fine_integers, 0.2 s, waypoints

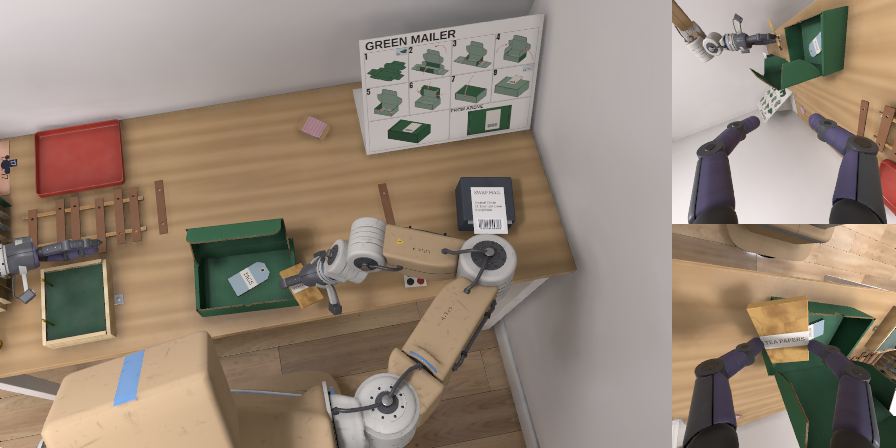R 341 -193 117, 16 38 -91, -13 92 36, 51, tips 0 -32 146, 0 35 146. L 447 201 251, 11 -94 -34, 19 35 -92, 57, tips 0 37 146, 0 -36 147. Base. Camera -24 -195 1438, 34 -7 -94, -18 -98 0
34090,-19282,11712,-1387,28989,5636,5073,0,-3187,14606,0,3547,14641,44675,20053,25139,1474,24123,-16795,5709,0,3720,14582,0,-3648,14655,0,0,0

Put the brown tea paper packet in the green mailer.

34411,-13899,11575,-2497,28629,4877,3591,0,-2338,14435,0,2221,14433,44707,20075,25116,1477,24126,-16788,5762,0,3740,14584,0,-3685,14659,-1,5,-1
